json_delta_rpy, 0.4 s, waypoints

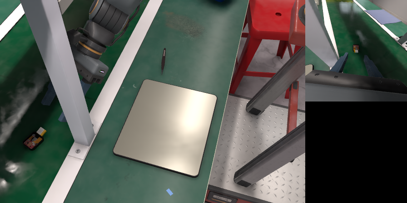R 698 446 56, 34 68 -65, 89 -45 0, 65. Camera 315 830 716, 19 -58 -80, -95 -30 0

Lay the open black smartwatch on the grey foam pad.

{"arm": {"position": {"x": 8.6, "y": 19.3, "z": -2.0}, "rotation": {"roll": 4.7, "pitch": -2.6, "yaw": 3.0}}}
